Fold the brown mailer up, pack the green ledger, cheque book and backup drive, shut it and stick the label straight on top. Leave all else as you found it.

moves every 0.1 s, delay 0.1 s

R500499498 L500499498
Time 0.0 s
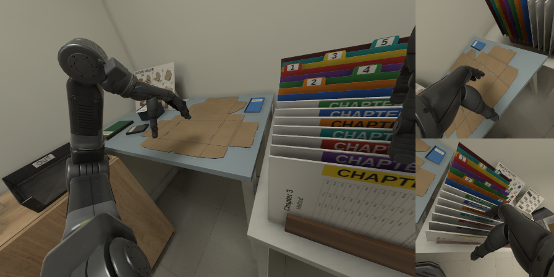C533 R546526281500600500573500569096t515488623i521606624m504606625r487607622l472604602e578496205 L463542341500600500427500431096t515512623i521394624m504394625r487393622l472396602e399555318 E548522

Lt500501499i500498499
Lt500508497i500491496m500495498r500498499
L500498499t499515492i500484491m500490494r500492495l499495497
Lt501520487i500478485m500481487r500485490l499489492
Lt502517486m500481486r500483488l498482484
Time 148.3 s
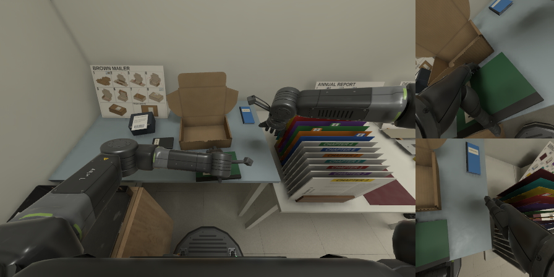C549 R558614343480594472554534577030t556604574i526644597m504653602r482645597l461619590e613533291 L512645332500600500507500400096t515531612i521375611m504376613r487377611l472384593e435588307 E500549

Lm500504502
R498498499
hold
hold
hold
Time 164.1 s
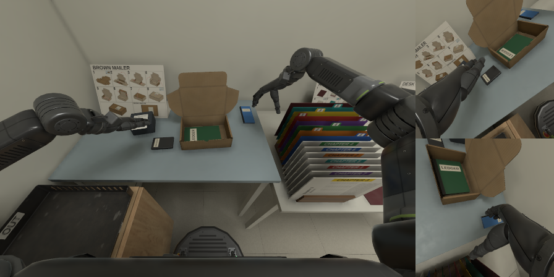C549 R567596380514598485431521569096t517488623i521606624m504607626r487608621l471606601e605549300 L434598330513599491485493401030t555396575i526357597m504346602r482355598l460377585e367562256 E500549

R501499498 B500500501
R503499497 B501500502
R504499496500501500500 B501500504
R506499495500502500500 B502499505
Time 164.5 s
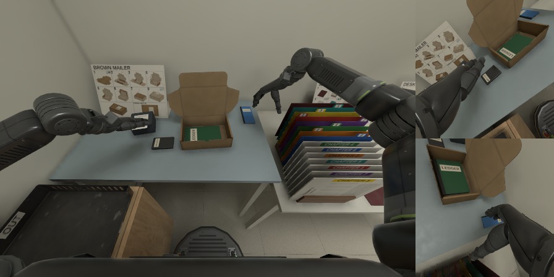C549 R567596380514598485431521569096t515487623i521606624m504606626r488607621l472604602e605549300 L434598330513599491485493401030t555396575i526357597m504346602r482355598l460377585e367562257 E500549

R507499493 B503499507
R509499492501502500500 B503499508
R510499491500502500500 B503499510
R511499489500502500500 B504499511
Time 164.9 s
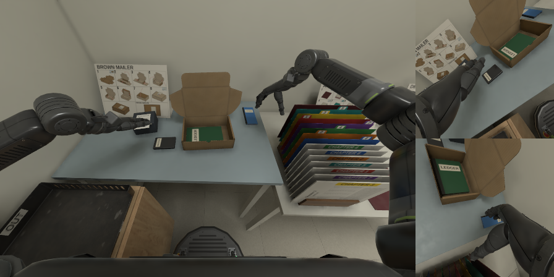C549 R570597377514598485433520571096t515487623i521606624m504606626r488607621l472604602e609549297 L434598330513599491485493401030t555396575i526357597m504346602r482355598l460377585e367562257 E500549

R511498488500502500500 B505499512
R513499487500503500500 B505499513
R514499486500503500500 B505499515
R515499484500503500500 B506499516
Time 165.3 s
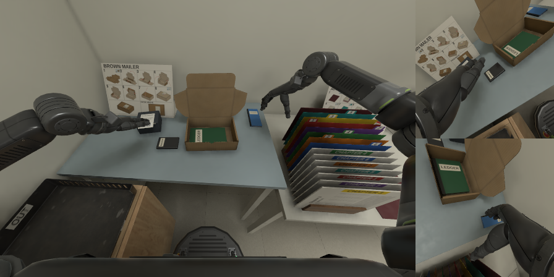C549 R575596373514598484435521574096t515487623i521606624m504606626r488607621l472604602e614549292 L434598330513599491485493401030t555396575i526357597m504346602r482355598l460377585e367562257 E500549

R515499483500504500500 B506499517
R517499482500504500500 B507498519
R517499480500504500500 B507498520
R518499479500504500500 B508498521
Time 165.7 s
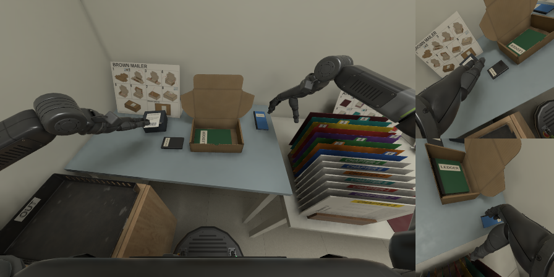C549 R582596366513598484440520577096t515487623i521606624m504606626r488607621l472604602e620549285 L434598330513599491485493401030t555396575i526357597m504346602r482355598l460377585e367562257 E500549

R518499479499504500500 B508498521
R518499478499504500500 B508498522
R518499477500505500500 B508499522
R518499475500505500500e515498473 B508499523
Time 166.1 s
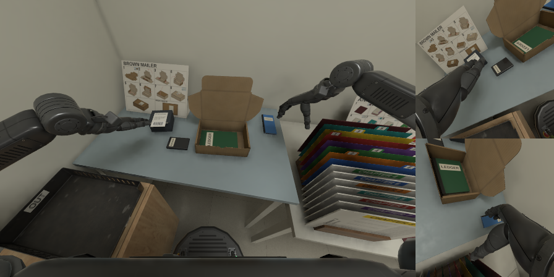C549 R589596357512598483444521581096t515487623i521606624m504606626r488607621l472604602e627550275 L434598330513599491485493401030t555396575i526357597m504347602r482355598l460377585e367562257 E500549

R518499475500505500500e513498474 B508498524
R518499474500505500500e512499472 B509498525
R518500473500505500500 B509498525
R518499474499505500500 B509498525
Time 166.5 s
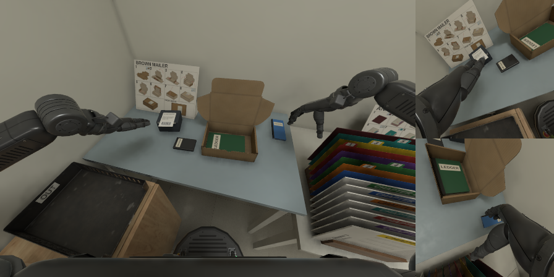C549 R597597347511598483451520585096t515487623i521606624m504606626r488607621l472604602e633550264 L434598330513599492485493401030t555396575i526357597m504346602r482355598l460377585e367562258 E500549

R517499473499505500500 B509497525
R516499472500505500500 B510498525
R516499472500505500500 B509498525
R515499472499505500500 B509498525
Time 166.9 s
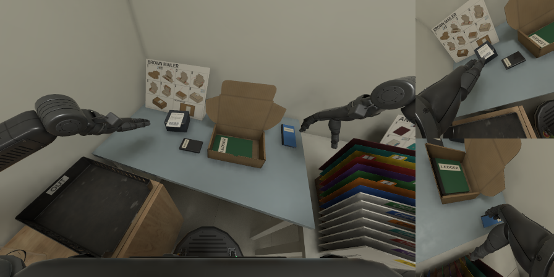C549 R604597335509598482457520588096t515487623i521606624m504606626r488607621l472604602e636551251 L434598330513599492485493401030t555396575i526357597m504346602r482355598l460377585e366562258 E500549

R514499472499505500500 B509498525
R514499472500505500500 B509498525
R514499473500505500500 B509498524
R513499473500505500500 B509498523
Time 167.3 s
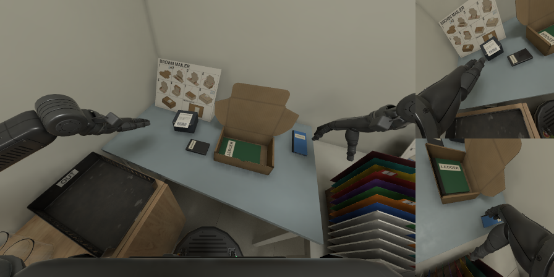C549 R610597325508598481463521591096t515487623i521606624m504606626r488607621l472604602e638551239 L434598330513599492485493401030t555396575i526357597m504346602r482355598l460377585e366562257 E500549

R512500473500504501500 B508498523
R510500474499504500500e499503472 B508498523
R509499475499504500500e498504474 B508498522
R509499476500504500500e497504474 B508498521
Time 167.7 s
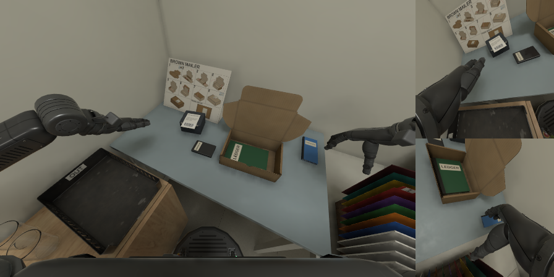C549 R615597312507598480470521593096t515487623i521606624m504606626r488607621l472604602e637551225 L434598330513599492485494401030t555396575i526357597m504346602r482355598l460377585e366562258 E500549

R509499478500504500500e495503474 B507498519
R508500478499504500500e495502476 B507499519
R506499479499504500500e493502477 B506499518
R506499480500504500500e493503478 B506499517
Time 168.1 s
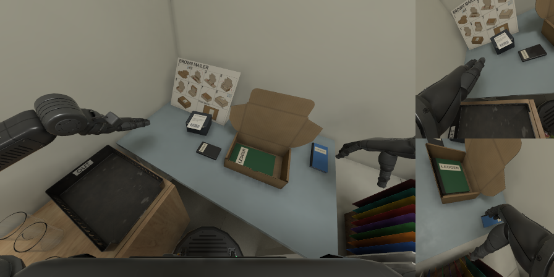C549 R619597304505598480475521594096t515487623i521606624m504606626r488607621l472604602e636553215 L434598330513599492485494401030t555396575i526357597m504346602r482355598l460377585e366562257 E500549

R505499482500503500500 B506498515
R505499483500503500500 B505499514
R505500485 B505499513
R504500487500502500500 B504499512
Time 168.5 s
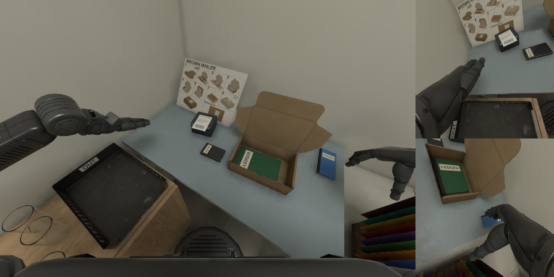C549 R622597295504598480480520596096t515487623i521606624m504606626r488607621l472604602e633554205 L434598330513599492485494401030t555396575i526357597m504346602r482355598l460377585e366562257 E500549

R502499489500502500500 B504499511
R502499490499502500500 B503499509
R502499491499502500500 B503499507
R502499494 B502499506
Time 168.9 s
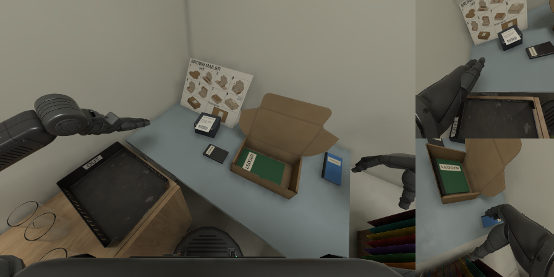C549 R623597290504598480483521596096t515487623i521606624m504606626r488607621l472604602e631554200 L434598330513599492485494401030t555396575i526357597m504346602r482355598l460377585e366562257 E500549

R501499496 B502500505
R500500497
R500500499500501500500
hold
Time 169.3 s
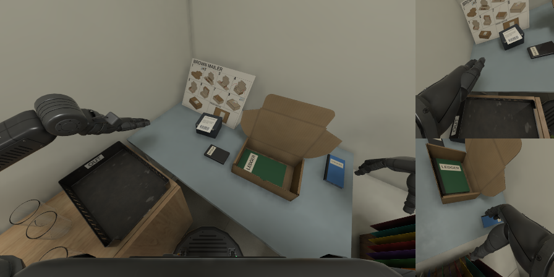C549 R624597288503598479483521596096t515487623i521606624m504606626r488607621l472604602e629554198 L434598330513599492485494401030t555396575i526357597m504346602r482355598l460377585e366562257 E500549

hold
hold
hold
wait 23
R513503520502491498500t500502501i500498501m500498500r500498500
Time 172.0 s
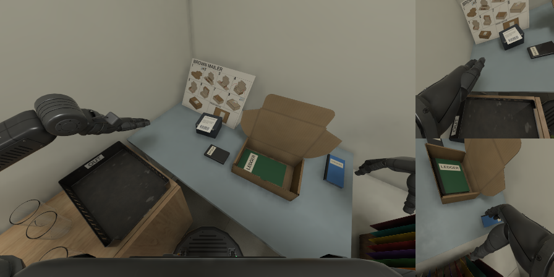C549 R624597288503598480484521597096t515487623i521606624m504606626r488607621l472604602e629554198 L434598330513599492485494401030t555396575i526357597m504346602r482355598l460377585e366562257 E500549

R526507540505482495500t500503501i500497501m500497500r500497500l500498501
R532510550506478494500
R532510550506478493500t500502501r500497500l500499501
R532510549506478493500t500503501l500499501
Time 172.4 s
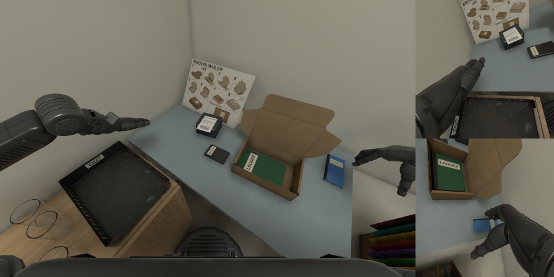C549 R633599301512598487465517592096t515490624i521602625m504604626r488604621l472602603e634553210 L434598330513599492485494401030t555396575i526357597m504346602r482355598l460377585e366562258 E500549

R530512546506478495500t500508502i500499500m500498500
R523526539504478503500t499502501i500502500m499500500
R514541530502478510500t500506501i500501500m500499500
R510547524500479513500t500497499i500503499m500499500
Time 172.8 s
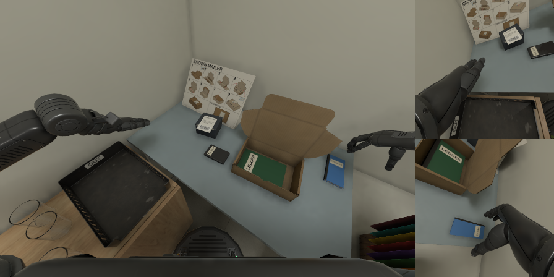C549 R645606320517599499439512578090t515495625i521599626m504603626r488602621l472602604e638552229 L434598330512599492485494401030t555396575i526357597m504346602r482355598l460377585e366562257 E500549

R508544520500482512500t500502501
R506534516500486510500t500506501i500498501m500498500
R502517509501493505500t500497499i501500500m500499500
hold
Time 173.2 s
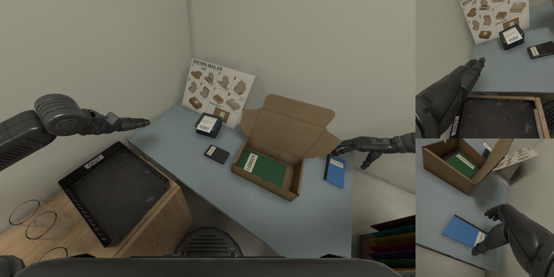C549 R648625328499600500419499559089t515497626i521601626m504602626r488602621l472601604e636555252 L434598330512599492485493401030t555396575i526357597m504346602r482355598l460377585e366562257 E500549

hold
Ri500503499
hold
hold
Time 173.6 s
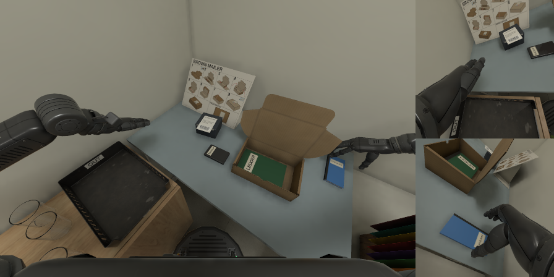C549 R648626329498600501418498558093t515492624i521599626m504601625r488602621l472601604e636555254 L434598330512599492485494401030t555396575i526357597m504346602r482355598l460377585e366562257 E500549

R499499501
R499499501
hold
hold
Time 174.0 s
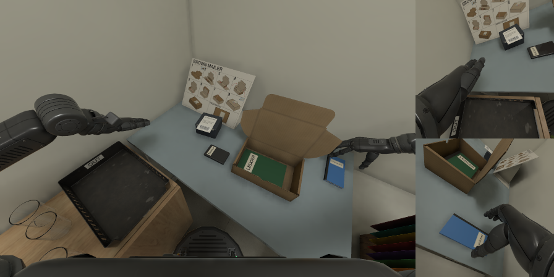C549 R648626329498600501418498558093t515492624i521599626m504601625r488602621l472601604e636555254 L434598330512599492485493401030t555396575i526357597m504346602r482355598l460377585e366562257 E500549

R499516500t500502500m500499500r500498500l500499501
R499532500t500504501i500504499m500499500l500498501
R499535501t500510502i500501500m500498500e495509516
R500527501t500501500i500500499m500499500e496509514
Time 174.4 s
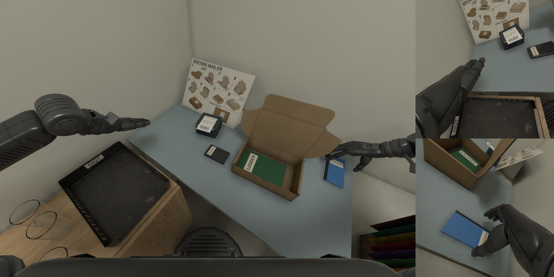C549 R648634330498600501418498558091t515495625i521600626m504600625r488600621l472600605e635557257 L434598330513599492485494401030t555396575i526357597m504346602r482355598l460377585e366562257 E500549

R499520501t500504501i500501500e496510507
R499516499t500496499i500501499l500501500e497511503
R499507499i500500499
R499502499t500496499i500498500
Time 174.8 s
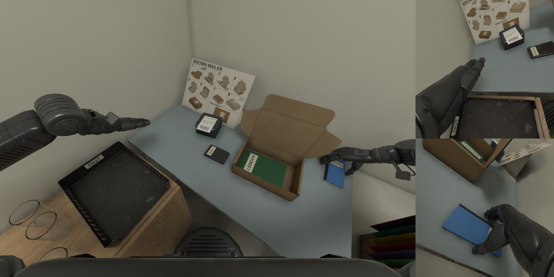C549 R648643330498600501418498558088t516497625i521600626m504600625r488600621l472600605e633562261 L434598330513599492485493401030t555396575i526357597m504346602r482355598l460377585e366562257 E500549

R500501499t500500499i500497500m500497500r500497500l500498501
Rt500505501i500497501m500498500
Rt500514501i500493501m500496500
Rt500521501i500490501m500494500
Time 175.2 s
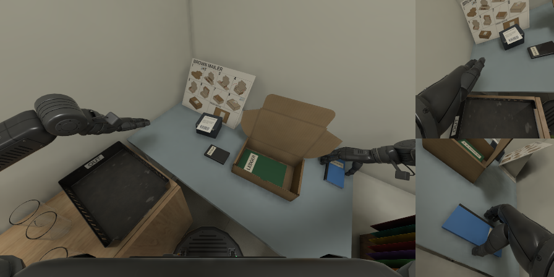C549 R648643330499600501418498558086t516497625i521597626m504598625r488598621l472597606e633562261 L434598330513599492485493401030t555396575i526357597m504347602r482355598l460377585e366562257 E500549

Rt501529500i499487501m500492500r500497500l500498501
Rt501527499i499489500m500493500
Rt501520498i500491500m500494500r500492500l500494503
Rt501516498r500493500
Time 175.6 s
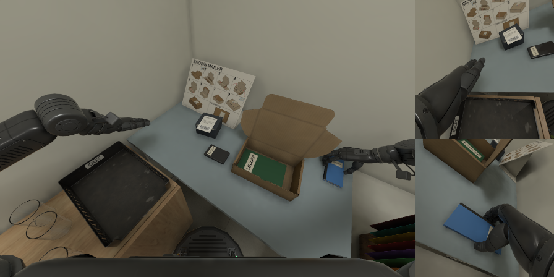C549 R648642330499600501419499558066t515509626i521589626m504591625r488595621l472595607e633562261 L434598330513599492485494401030t555396575i526357597m504347602r482355598l460377585e366562257 E500549

Rt501522497i500487499m500495499
hold
Rt502527496i499484499m500492499r500496500l500496501
Rt502528496l500495501
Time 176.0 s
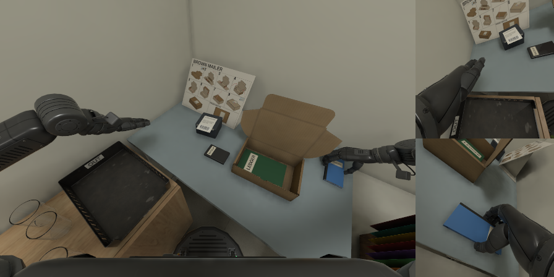C549 R648642330499600501419499558065t515508625i521588626m504589625r488589621l472591609e633562261 L434598330513599492485494401030t555396575i526357597m504346602r482355598l460377585e366562257 E500549

Ri500484499m500492500
Rt501529496i500483499l500498500
Rr500497500
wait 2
R498490500
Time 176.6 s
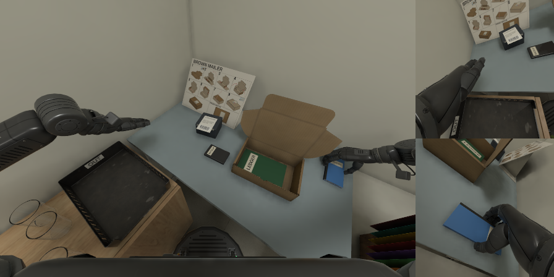C549 R648642330499600501419499558065t515508625i521587626m504588625r488588621l472585609e633562261 L434598330513599492485494401030t555396575i526357597m504346602r482355598l460377585e366562257 E500549

R498476500
R499459501
R498447499
R497441495
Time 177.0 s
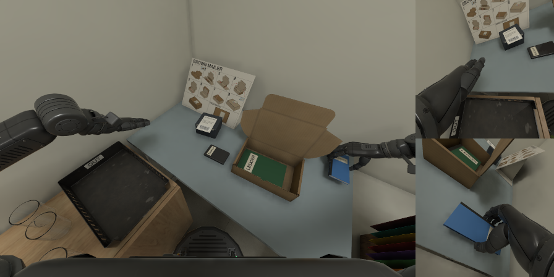C549 R648634330498600501418498558064t515508625i521587626m504588625r488588621l472585609e634558257 L434598330512599491485493401030t555396575i526357597m504346602r482355598l460377585e366562257 E500549

R494442489
R485452476500501500500
R475466461500503500500
R467482449500506501500
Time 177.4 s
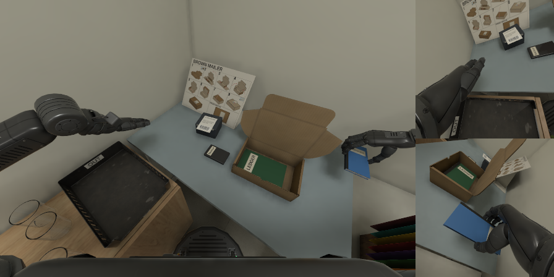C549 R644610322499600501419498559064t515508625i521587626m504588625r488588621l472585609e637553243 L434598330512599491485493401030t555396575i526357597m504346602r482355598l460377585e366562257 E500549

R461493445500508501500e494501427
R456499448500514501500e487502429
R452501454500520501500
R450502462499527501500
